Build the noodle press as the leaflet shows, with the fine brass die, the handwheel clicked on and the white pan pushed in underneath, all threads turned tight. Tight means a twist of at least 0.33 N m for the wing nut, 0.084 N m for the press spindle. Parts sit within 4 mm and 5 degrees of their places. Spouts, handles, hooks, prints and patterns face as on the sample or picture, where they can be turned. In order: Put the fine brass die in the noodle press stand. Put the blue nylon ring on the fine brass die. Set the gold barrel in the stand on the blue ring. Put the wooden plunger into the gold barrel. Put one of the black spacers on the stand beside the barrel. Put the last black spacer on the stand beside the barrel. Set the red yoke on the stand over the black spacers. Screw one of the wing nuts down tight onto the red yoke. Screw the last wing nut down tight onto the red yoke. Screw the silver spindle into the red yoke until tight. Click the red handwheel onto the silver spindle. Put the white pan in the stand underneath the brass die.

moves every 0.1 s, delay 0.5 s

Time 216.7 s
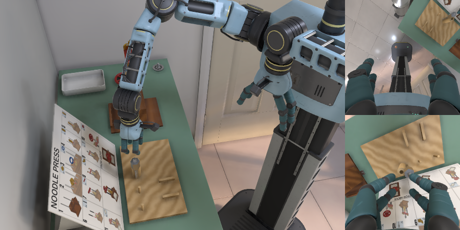C545 R469724435501600505494505400027t519478631i519522631m481522631r481478631e494618483 L562652408500600500430500571112t519566631i519434631m481434631r481566631e614597352

hold
hold
hold
R502502500e501501495
R502505500e502500490
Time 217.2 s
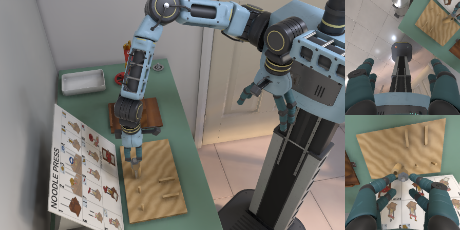C545 R469726431499600505509505401027t518479631i519522631m481521631r481479631e495617477 L562652408500600500430500571112t519566631i519434631m481434631r481566631e614596352

R503508501e504498483
R502507501e503499485
Re502500489
hold
hold
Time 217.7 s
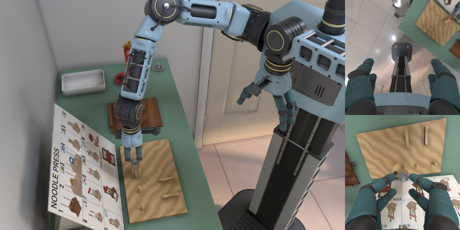C545 R469727431499600505509505401027t519479631i519522631m481521631r481479631e495617476 L562652408500600500430500571112t519566631i519434631m481434631r481566631e614597352

R502499500499500500500
hold
hold
hold
R501498500 L502501500
